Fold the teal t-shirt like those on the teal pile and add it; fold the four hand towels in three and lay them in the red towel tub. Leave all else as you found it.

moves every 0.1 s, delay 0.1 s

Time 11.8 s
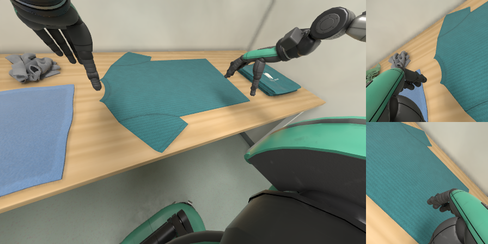C550 R557553347500600500444500583096t515488623i521606624m504606625r487607622l472604602e612496254 L451542317500600499556499417096t515512623i521394624m504394625r487393622l472396602e402508240 E465538

hold
E508500
E529499
E560497
E593495
E623493
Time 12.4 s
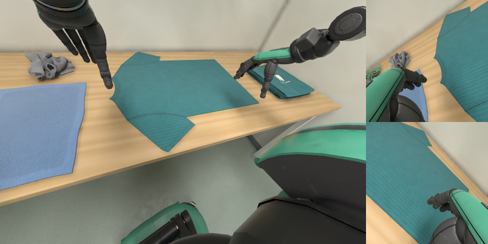C550 R567553341500600500452500588096t515488623i521606624m504606625r487607622l472604602e613496244 L459541321500600499548499412096t515512623i521394624m504394625r487393622l472396602e404508249 E471538

E644492
E655492
E655492
E644493
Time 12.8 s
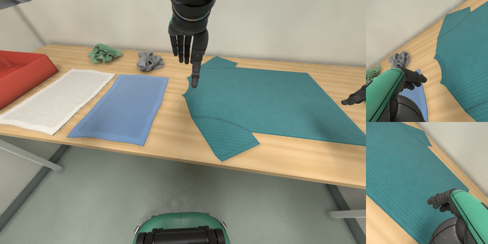C551 R615552289500600500504500600096t515488623i521606624m504606625r487607622l472604602e605496181 L512541327499600499496499400096t515512623i521394624m504394625r487393622l472396602e427508294 E502536

E623494
E593495
E558497
hold
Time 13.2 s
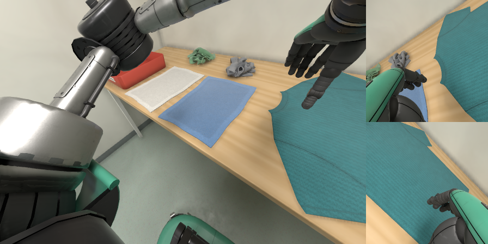C546 R629554219500600500555500584096t515488623i521606624m504606625r487607622l472604602e565497133 L561542305499600500445499417096t515512623i521394624m504394625r487393622l472396602e471509320 E534535

hold
hold
hold
hold
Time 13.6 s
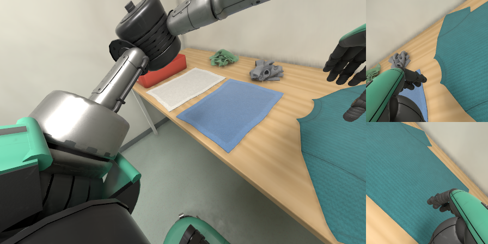C545 R627554206500600500563500578096t515488623i521606624m504606625r487607622l472604602e555497126 L569542298499600500437499423096t515512623i521394624m504394625r487393622l472396602e481509322 E540534

hold
R500499500 L500499500
R499496500 L499496500e501502500
R499490499e502499494 L499489499e502503499
R499483499e504496491 L499482498e502499497
R499478498501500500500e505491491 L499477498501500499500e502495495
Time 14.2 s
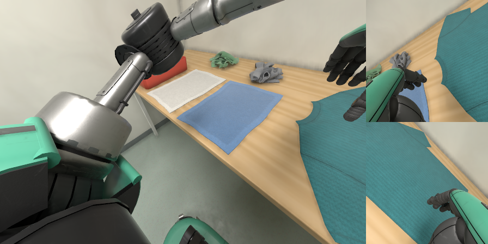C544 R628554206500600500563500578096t515488623i521606624m504606625r487607622l472604602e556500126 L569542299499600500436499423096t515512623i521394624m504394625r487393622l472396602e482512323 E540534

R499474499e505486492 L499474499e501492494
R499475500e505483493 L499475500e501489493
R500478501e505482495 L500478501e500487493
R501480500e504482495 L500480501e499487494
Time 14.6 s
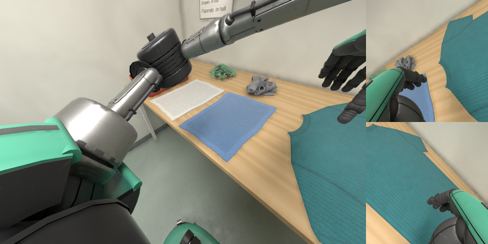C542 R631554209500600501563499577096t515488623i521606624m504606625r487607622l472604602e561506127 L573542302500600501436500423096t515512623i521394624m504394625r487393622l472396602e486520325 E540534

R500481500e504482496 L500482501e499487494
R500480500e504482496 L500481500e499486494
R500481500e504482496 L500481500e499486494
R500480500e504482496 L500480500e499485494
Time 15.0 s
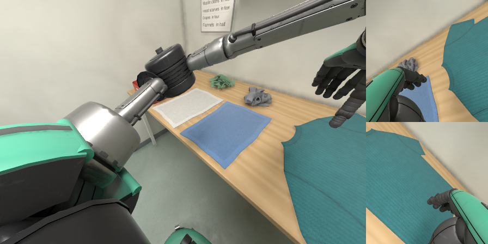C541 R634556212500600501564500577096t515488623i521606624m504606625r487607622l472604602e565508128 L576544305500600501436500423096t515512623i521394624m504394625r487393622l472396602e489524326 E540534

R500480500e504481496 L500480500e500485494
R500478500e503480497 L500478500e500485493
R500479501e504481497 L500479500e500486494
R500479501e504481498 L500480501e500486494
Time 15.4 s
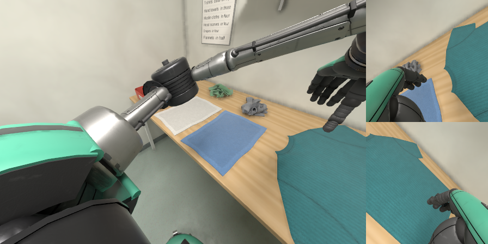C539 R637558216500600501564500577096t515488623i521606624m504606625r487607622l472604602e570510130 L579546309500600501435500424096t515512623i521394624m504394625r487393622l472396602e492528326 E540534

R500480501e503481498 L500481501e500487494
R500481500e503481498 L500482500e501488494
R500482500e503481498 L500482500499500501500e502490493
R500484500e503480499 L500484501e501491493
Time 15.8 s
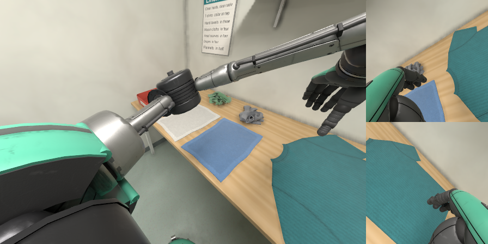C537 R639560218500600501564500577096t515488623i521606624m504606625r487607622l472604602e573512132 L582548311499600500435500424096t515512623i521394624m504394625r487393622l472396602e495533326 E540534

R500490500499500500500e503484499 L501491501e502497494
R500496501e502492500 Le503504496
hold
L500500501
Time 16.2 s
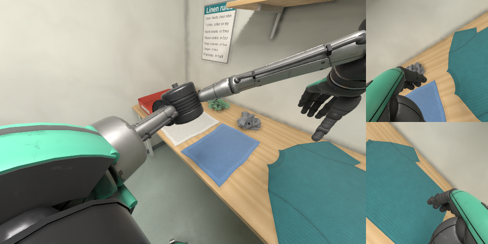C537 R640563220500600500564500577096t515488623i521606624m504606625r487607622l472604602e575513133 L583551313499600500435499424096t515512623i521394624m504394625r487393622l472396602e497538326 E540534

hold
hold
hold
B500497499
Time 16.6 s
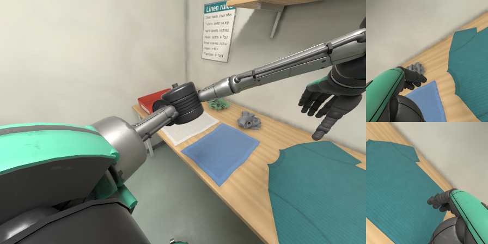C537 R640562220500600500564500577096t515488623i521606624m504606625r487607622l472604602e575513133 L583551313499600500435499424096t515512623i521394624m504394625r487393622l472396602e496538326 E540534

B499492498
B499485496
B498479494
B497473492
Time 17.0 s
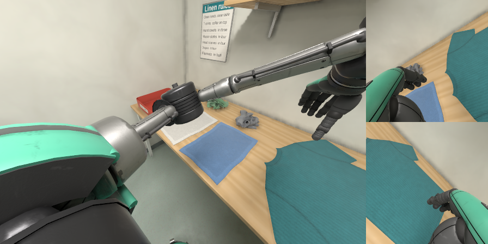C537 R640562219500600500564500577096t515488623i521606624m504606625r487607622l472604602e576513132 L583550313499600499435499424096t515512623i521394624m504394625r487393622l472396602e497538325 E540534

B497467491
B497462490
B496458489
B495455488
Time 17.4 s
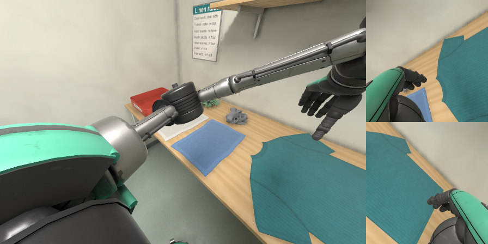C537 R640562219500600500564500577096t515488623i521606624m504606625r487607622l472604602e575513132 L583550313499600499435499424096t515512623i521394624m504394625r487393622l472396602e497538325 E540534

B495452487
B495449486
B495448485
B495447485
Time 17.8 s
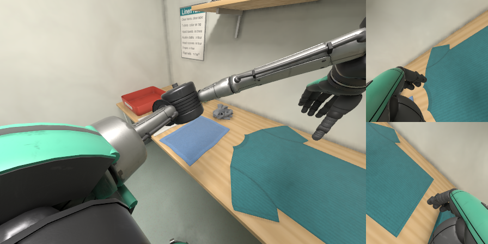C537 R640562219500600500564500577096t515488623i521606624m504606625r487607622l472604602e574513135 L583550313499600500435499424096t515512623i521394624m504394625r487393622l472396602e494538328 E540534

B495448485
B495449486
B495451486
B495453487
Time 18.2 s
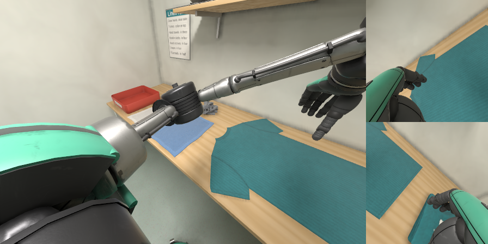C537 R640562220500600500564500577096t515488623i521606624m504606625r487607622l472604602e573513135 L583550313499600500435499424096t515512623i521394624m504394625r487393622l472396602e494538328 E540534

B496456488
B497461490
B497466491
B497471492
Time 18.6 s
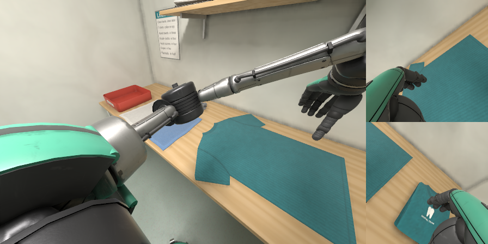C537 R640562220500600500564500577096t515488623i521606624m504606625r487607622l472604602e573513135 L583550313499600500435499424096t515512623i521394624m504394625r487393622l472396602e494538328 E540534

B498476493
B499483495
B499489497
hold
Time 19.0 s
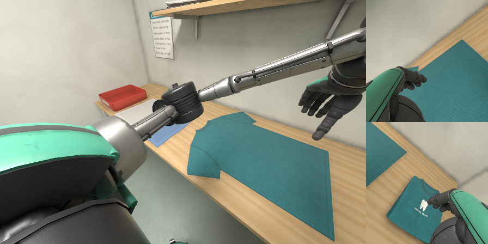C537 R640562220500600500564500577096t515488623i521606624m504606625r487607622l472604602e574513133 L583550313499600500435499424096t515512623i521394624m504394625r487393622l472396602e496538326 E540534

hold
hold
E493501
E472504
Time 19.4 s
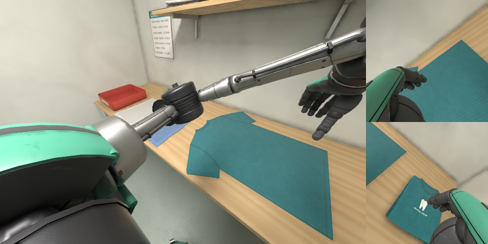C537 R640562220500600500564500577096t515488623i521606624m504606625r487607622l472604602e576513133 L582550313499600500436499424096t515512623i521394624m504394625r487393622l472396602e496538325 E540534

E441508
E407512
E378516
E358518
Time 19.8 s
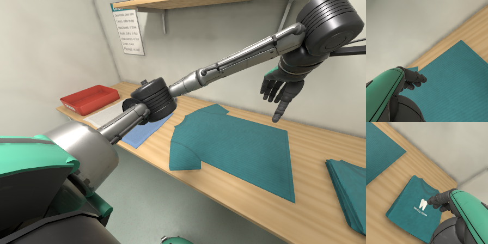C540 R636561266500600500536500593096t515488623i521606624m504606625r487607622l472604602e601512163 L552549336499600499463499407096t515512623i521394624m504394625r487393622l472396602e466537321 E522537

E351519
E356519
E373517
E401513
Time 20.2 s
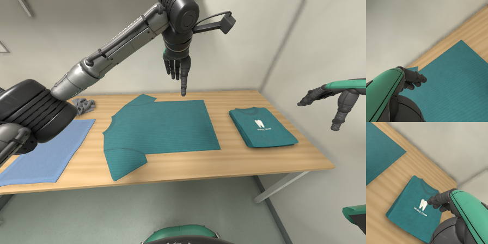C545 R590559339500600500477500597096t515488623i521606624m504606625r487607622l472604602e621510235 L481548349500600499522499403096t515512623i521394624m504394625r487393622l472396602e419535287 E487541

E437508
hold
hold
hold
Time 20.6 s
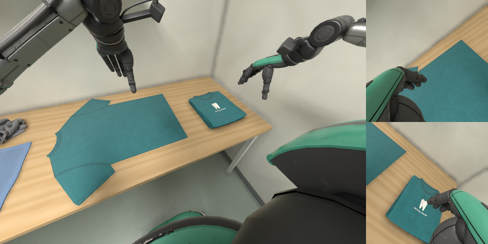C546 R565559356500600500457500590096t515488623i521606624m504606625r487607622l472604602e617510261 L456547343500600499542499409096t515512623i521394624m504394625r487393622l472396602e409535270 E475543

hold
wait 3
B493501499
B479505499
B464510498
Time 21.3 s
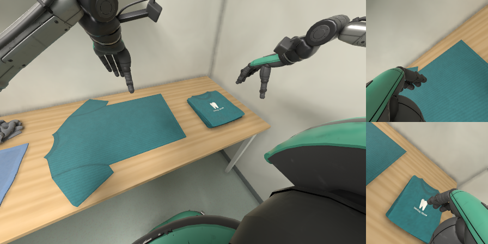C546 R564559357500600499456501590096t515488623i521606624m504606625r487607622l472604602e617510261 L455548342500600499543499410096t515512623i521394624m504394625r487393622l472396602e409535268 E474543

B454513497
B451513496
B456512497
B469509498
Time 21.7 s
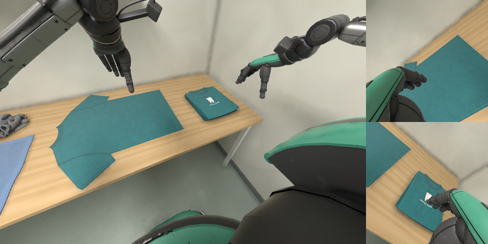C546 R564558357500600500456500590096t515488623i521606624m504606625r487607622l472604602e617510261 L455547343500600499543500410096t515512623i521394624m504394625r487393622l472396602e409535269 E474543

B486504499
hold
hold
hold
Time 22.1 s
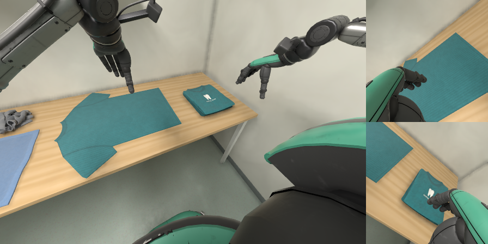C546 R564559357500600500456500590096t515488623i521606624m504606625r487607622l472604602e617510263 L455547343500600499543500410096t515512623i521394624m504394625r487393622l472396602e408535270 E474543

hold
hold
hold
hold
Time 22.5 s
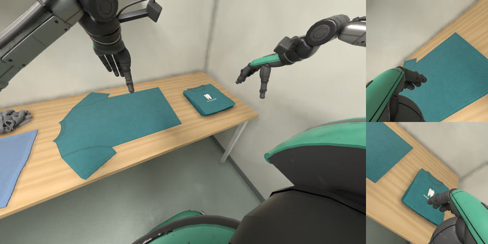C546 R564559357500600500456500590096t515488623i521606624m504606625r487607622l472604602e617510262 L455547343500600499543499410096t515512623i521394624m504394625r487393622l472396602e408535269 E474543

hold
hold
hold
R497502500t500505501i500495501m500495500r500495500l500497502 L497502497t500495501i500505501m500505500r500505500l500503502
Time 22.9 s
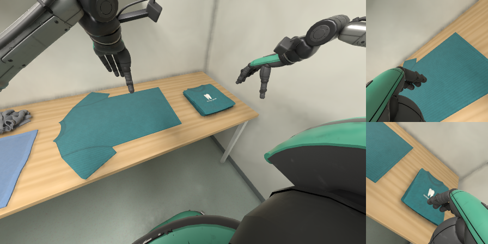C546 R564559357500600500456500590096t515488623i521606624m504606625r487607622l472604602e617510261 L455547342500600499543499410096t515512623i521394624m504394625r487393622l472396602e408535269 E474543

R492506503t500510501i500490501m500489500r500489500l500492504 L493507495t500490501i500510501m500511500r500511500l500508504
R484512507t500511501i500488501m500488500r500488500l500491504 L486515493t500489501i500512501m500512500r500512500l500509505
R477517511t500512500i500488500m500488500r500488500l501492504 L480521492t500487500i500512500m500512500r500512500l500508504
R471523514t500512500i500489500m500488500r500488500l501494503 L474527489t500488500i500511500m500512500r500512500l500507503
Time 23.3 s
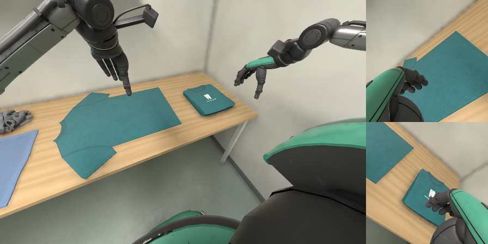C546 R561561358500600500456500590084t515497624i521596626m504597625r488597622l472597606e616511265 L452550341500600499543499410084t515503624i521404626m504403625r488403622l472403606e405538267 E474543

R468526515t500512500i500489500m500488500r500488500l500491502 L471530487t500488500i500511500m500512500r500512500l501509502
R467527515t500504500i500499500m500499500r500494500l500492502 L470532485t500496500i500501500m500501500r500506500l501508501
R467527515t501515499i500494499m500497499r500495500l500493500 L471532485t500485499i500506500m500503500r500505500l500507500
R467527515t500503500i500496500m500496500r500497500l500501499 L471531485t500497500i500504500m500504500r500503500l500503500
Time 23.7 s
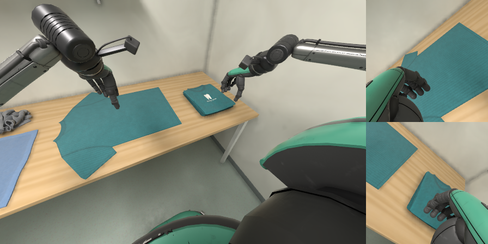C546 R548572364500600499456501590059t515510624i521584626m504584625r488583622l473585610e615518279 L441563336500600499543499410059t515490624i521416626m504416625r488417622l473414609e396546257 E474543

R467527515t500503500m500495500 L470531486t500498500m500505500r500503500l500503500e479512468
R466527515t500501500i500498500m500499500l500499499 L470532486501500500500t500498500i500502500m500501500l500502500e480510466
R466527515t500514498i500493499m500498499 L470532486t500501500m500502500
R467527515t500499500i500499500m500498500 L470532485
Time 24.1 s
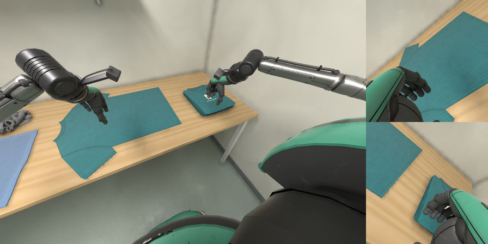C546 R534583371500600499456500590050t515515624i521580625m504581625r488580622l473585609e609534293 L429576330500600500543500410050t515485624i521420626m504419625r488420622l473418609e387552244 E474543

R467527515i500502500 L470531485
R467527515 L470532485
R467527516 L470531486
R467527516e469525518 L470532486
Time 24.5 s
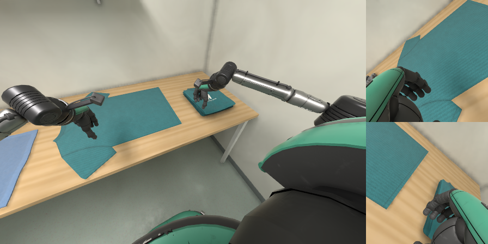C546 R518596378500600499456500590049t515515624i521579625m504579625r488580622l473582609e596553306 L415591323500600500543500410049t515485624i521421626m504421625r488420622l473418609e381556226 E474543

R467527515e468522516 L470532486
R467527515e467520515 L470532485
R467528515 L471532485
R467527516 L471532486
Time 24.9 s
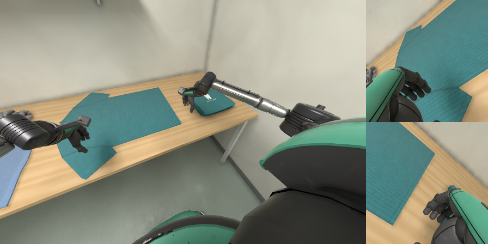C546 R506606384500600499456501590050t515515624i521580625m504579625r488580622l473582609e585560311 L404603318500600500543500410049t515485624i521421626m504421625r488420622l473418609e379556217 E474543

R468526515 L471531486
R471524514 L473528487500499501500
R475520512 L477524489
R482514509 L484517492
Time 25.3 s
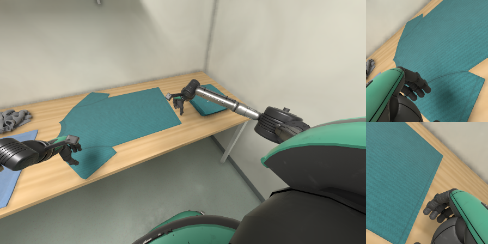C546 R493617390500600499456501590050t515515624i521580625m504579625r488580622l473582609e570567315 L392616312500600500543500410049t515485624i521421626m504421625r488420622l473418609e378556208 E474543

R490509506 L490510495
R496504503 L496504497
hold
hold
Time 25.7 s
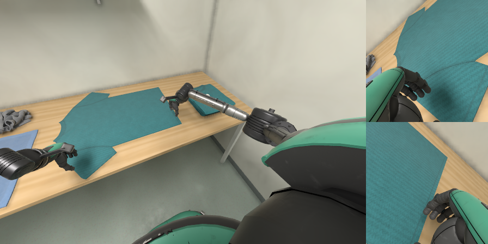C546 R487622393500600500456500590050t515515624i521580625m504579625r488580622l473582609e563568316 L387621309500600500543500410049t515485624i521421626m504421625r488420622l473418609e378556205 E474543

hold
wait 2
E509501
E532504
E563507
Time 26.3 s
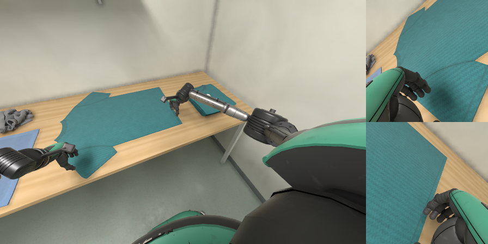C546 R490621393500600500458500591050t515515624i521580625m504579625r488580622l473582609e565568315 L388621311500600500542500409049t515485624i521421626m504421625r488420622l473418609e378556207 E475543

E587509
E591510
L500500500 E572508
hold
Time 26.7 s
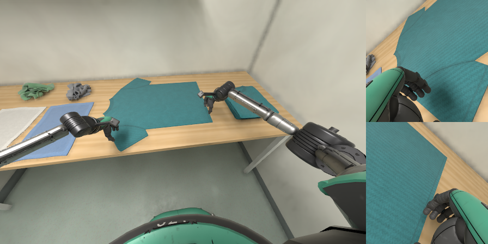C548 R543621388500600500489500599050t515515624i521580625m504579625r488580622l473582609e589568289 L421621343500600500510500401049t515485624i521421626m504421625r488420622l473418609e377555248 E494545

hold
hold
hold
hold
hold
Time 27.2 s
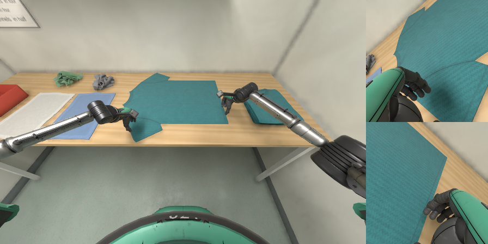C549 R559620382500600500500500600050t515515624i521580625m504579625r488580622l473582609e594567280 L432620350500600500500500400049t515485624i521421626m504421625r488420622l473418609e379555261 E500546

hold
R500502499 L501502500
R500505499 L501505499
R501511499 L502511498500500499500
R501516498500501500500 L503516498e502503502
R500521497 L505521498
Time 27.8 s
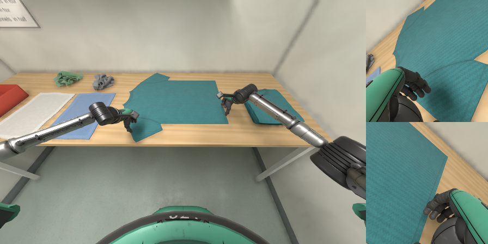C549 R559624382500600500500500600050t515515624i521580625m504579625r488580622l473582609e594569279 L433624350500600500500500400049t515485624i521421626m504421625r488420622l473418609e380556261 E500546

R500523498 L505522498
R500522498 L505522497
R500519498 L504519497
R501513498 L503513498
